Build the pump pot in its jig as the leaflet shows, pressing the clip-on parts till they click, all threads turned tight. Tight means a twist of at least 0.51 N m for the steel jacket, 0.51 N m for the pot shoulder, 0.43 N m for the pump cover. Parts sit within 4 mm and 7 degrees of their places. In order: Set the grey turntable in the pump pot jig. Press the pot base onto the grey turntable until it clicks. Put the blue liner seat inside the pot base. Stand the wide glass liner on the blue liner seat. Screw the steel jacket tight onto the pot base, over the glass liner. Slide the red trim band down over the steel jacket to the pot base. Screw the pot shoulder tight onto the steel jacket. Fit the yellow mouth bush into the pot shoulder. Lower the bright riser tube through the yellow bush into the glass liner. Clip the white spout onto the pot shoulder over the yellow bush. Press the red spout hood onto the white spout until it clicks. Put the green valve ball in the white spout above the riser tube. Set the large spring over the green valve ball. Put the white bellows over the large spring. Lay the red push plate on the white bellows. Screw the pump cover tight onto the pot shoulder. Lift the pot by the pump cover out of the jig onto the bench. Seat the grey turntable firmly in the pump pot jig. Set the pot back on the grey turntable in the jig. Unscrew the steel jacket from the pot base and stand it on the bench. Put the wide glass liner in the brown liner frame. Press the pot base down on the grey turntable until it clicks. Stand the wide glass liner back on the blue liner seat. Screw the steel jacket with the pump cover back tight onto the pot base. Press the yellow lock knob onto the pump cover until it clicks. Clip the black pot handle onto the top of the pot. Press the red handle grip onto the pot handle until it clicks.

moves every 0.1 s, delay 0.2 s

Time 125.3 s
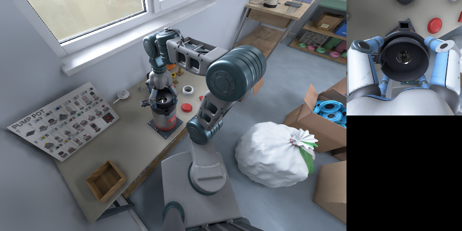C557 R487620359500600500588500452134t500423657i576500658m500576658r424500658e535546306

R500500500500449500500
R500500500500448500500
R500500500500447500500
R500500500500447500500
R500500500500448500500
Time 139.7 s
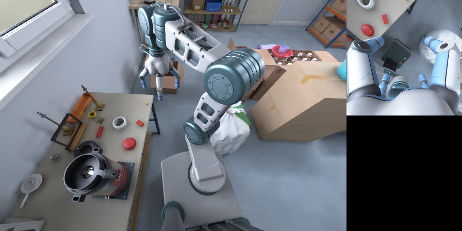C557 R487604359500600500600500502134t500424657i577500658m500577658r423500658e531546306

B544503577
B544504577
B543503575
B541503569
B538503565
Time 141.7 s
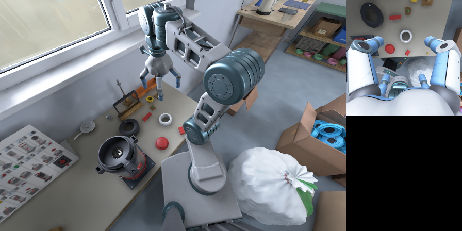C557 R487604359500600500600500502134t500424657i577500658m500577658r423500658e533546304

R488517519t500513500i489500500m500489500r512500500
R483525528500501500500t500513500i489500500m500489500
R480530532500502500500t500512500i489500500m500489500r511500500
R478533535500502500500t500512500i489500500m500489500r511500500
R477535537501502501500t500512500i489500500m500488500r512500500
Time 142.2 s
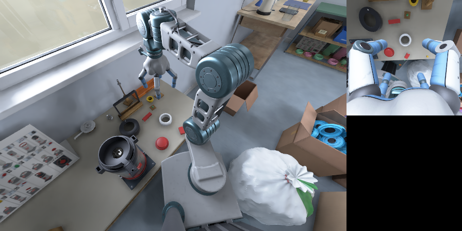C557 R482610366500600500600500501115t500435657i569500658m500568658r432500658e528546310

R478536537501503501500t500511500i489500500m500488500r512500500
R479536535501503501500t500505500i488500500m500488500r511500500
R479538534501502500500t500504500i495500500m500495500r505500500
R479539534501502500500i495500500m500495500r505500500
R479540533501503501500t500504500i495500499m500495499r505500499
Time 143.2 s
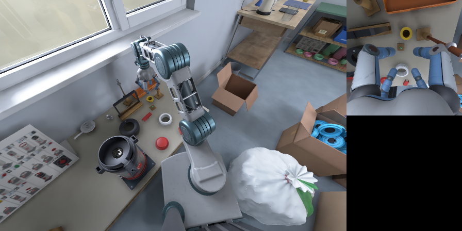C557 R459653404501600499600499492067t500456657i543500657m500542657r458500657e496569349

R491542515502502501500
R494537509r499500500
R498529505
R499522503
R499512501
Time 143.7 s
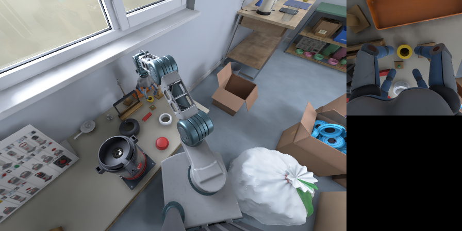C557 R454675412500600499599500489075t500453658i547500658m500547658r453500658e490583357

R500504499500500500500
hold
R500499500
R500501500
R501510499
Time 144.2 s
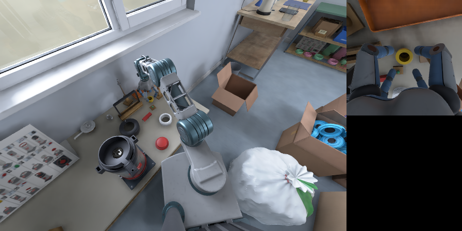C557 R454680412500600500599500489075t500453658i547500658m500547658r453500658e490585357

R502519498
R502521498
R501517499
R500510500
hold
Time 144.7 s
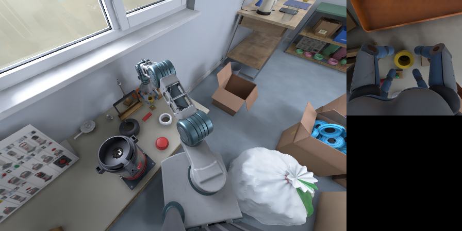C557 R454688411500600499599500489075t500453658i547500658m500547658r453500658e489588358

R500500500
R501500500
hold
hold
Rt500512500i488500500m500488500r512500500
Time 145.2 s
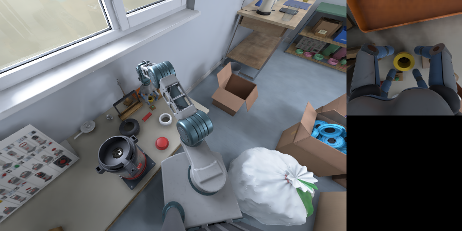C557 R454689412500600500599500489075t500453658i547500658m500547658r453500658e489589359

R499499499
Rt500512500i487500500m500487500r512500500
Rt500503499i496500499m500496499r504500499
Rt500507497i489500496m500489496r511500496
Rt500512495i481500492m500481492r519500492
Rt500515495i476500491m500477491r523500491
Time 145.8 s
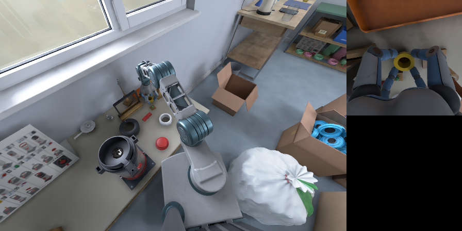C557 R454688411500600500599500489053t500464657i536500658m500536658r464500658e489588358

hold
hold
Ri478500491
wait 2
R501486500
R500471500500499500500
R500457500500497500500
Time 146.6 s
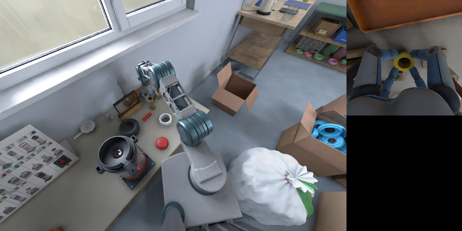C557 R454688411500600500599500489049t500466656i534500657m500534657r466500656e489587358

R500451500500495500500
R500448500500492500500e509481492
R500447500500489500500
R501447500500487499500
R500447500499486499500
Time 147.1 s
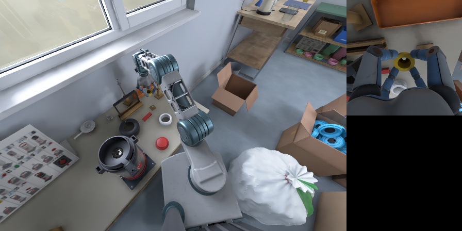C557 R454663411500600501600500498049t500466656i534500657m500534657r466500656e493576353

R500448499499485500500
R500450496499484500500
R499458481500485499500
R496469464500485499500
R496477453500485500500
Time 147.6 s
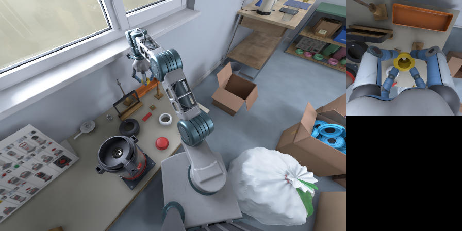C557 R454636410500600500597500525049t500466656i534500657m500534657r466500656e495569348

R497480451499485500500
R496483450499485499500
R495484450499484499500
R495485449499485500500e516484473
R496485449499485500500e517487474
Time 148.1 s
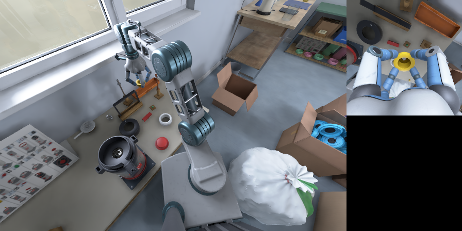C557 R452624385500600501586499552049t500466656i534500657m500534657r466500656e502554330

R497486450499485500500e515489475
R495486449499485499500e513490476
R494486449499485499500
R495486449499485500500
R495487448499485500500
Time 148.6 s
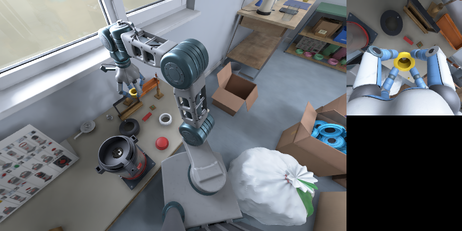C557 R449616358500600501568499574049t500466656i534500657m500534657r466500656e510548316

R495487448499484500500
R494488448499484499500
R495489448499485499500
R494490448500485500500
R495491448500485500500
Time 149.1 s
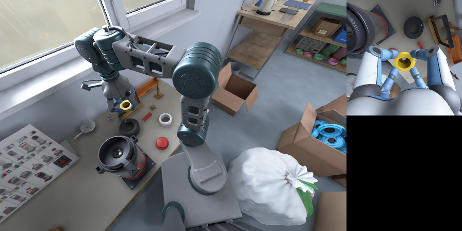C557 R447610330500600501544499590049t500466656i534500657m500534657r466500656e516546307

R495492448499485499500
R495494448499486499500
R495499448499489500500
R495504449500492500500
R496515459500495500500
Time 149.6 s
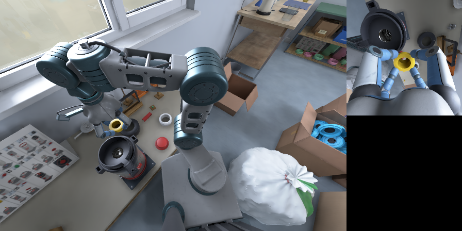C557 R444606302500600500518500598049t500466656i534500657m500534657r466500656e516546302

R497525472499497500500
R499528486
R500525496
R500515501
R500505501500500500500
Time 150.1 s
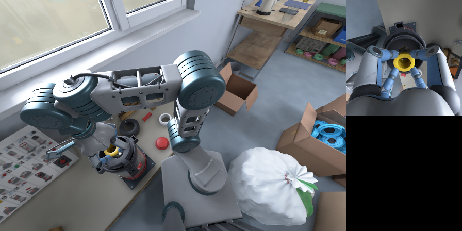C557 R442616286500600500511499599049t500466656i534500657m500534657r466500656e513546300

hold
R500499500
hold
R500500501
R500502502
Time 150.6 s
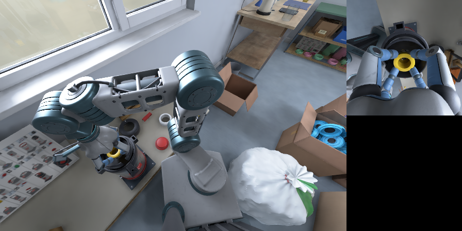C557 R442619286500600500511499599049t500466656i534500657m500534657r466500656e512546300

R500504501
R500505501
R500505500
R500506500
R500506500
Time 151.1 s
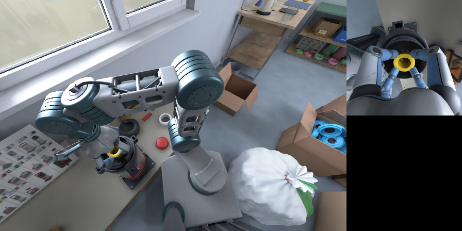C557 R442621286500600500511500599049t500466656i534500657m500534657r466500656e512546301

R500505500
R500503500
hold
hold
hold
